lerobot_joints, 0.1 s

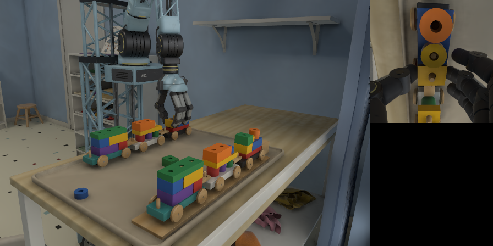R joints 26 27 -2 137 7 14 -31, 453 -209 83, 4 -1 -100, 100 -6 4, 36, tips 0 -31 175, 30 38 178, 0 29 180, -30 38 178. Torso joints 485. Base. Camera 1096 -1063 357, -54 80 -26, 82 57 2
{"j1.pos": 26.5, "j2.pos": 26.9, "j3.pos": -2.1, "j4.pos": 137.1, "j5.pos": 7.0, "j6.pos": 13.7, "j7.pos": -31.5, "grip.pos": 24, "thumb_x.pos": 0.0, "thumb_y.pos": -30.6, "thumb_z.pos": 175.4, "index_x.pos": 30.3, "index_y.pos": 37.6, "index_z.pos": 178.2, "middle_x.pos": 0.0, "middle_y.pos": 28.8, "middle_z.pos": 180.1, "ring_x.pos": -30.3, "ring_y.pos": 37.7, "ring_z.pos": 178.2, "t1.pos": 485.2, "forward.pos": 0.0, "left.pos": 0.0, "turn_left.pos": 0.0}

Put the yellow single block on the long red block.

{"j1.pos": 26.6, "j2.pos": 27.3, "j3.pos": -2.0, "j4.pos": 137.1, "j5.pos": 7.1, "j6.pos": 13.2, "j7.pos": -31.5, "grip.pos": 14, "thumb_x.pos": 0.0, "thumb_y.pos": -18.5, "thumb_z.pos": 171.7, "index_x.pos": 30.3, "index_y.pos": 37.3, "index_z.pos": 178.2, "middle_x.pos": 0.0, "middle_y.pos": 10.7, "middle_z.pos": 174.8, "ring_x.pos": -30.3, "ring_y.pos": 38.1, "ring_z.pos": 178.1, "t1.pos": 485.3, "forward.pos": 0.0, "left.pos": 0.0, "turn_left.pos": 0.0}
